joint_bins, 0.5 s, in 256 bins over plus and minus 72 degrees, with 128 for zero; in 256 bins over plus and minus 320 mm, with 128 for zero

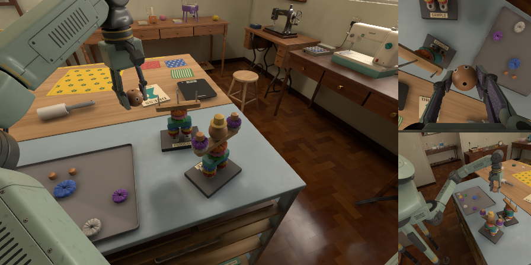R joints -33 113 69 80 69 113 109, 727 -104 1076, 0 0 -100, -25 97 0, 46. Torso joints 599. Base. Camera 231 -41 1339, 67 -37 -64, -48 -88 0

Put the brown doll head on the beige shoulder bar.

157 134 137 97 133 131 197 93 128 128 128 128
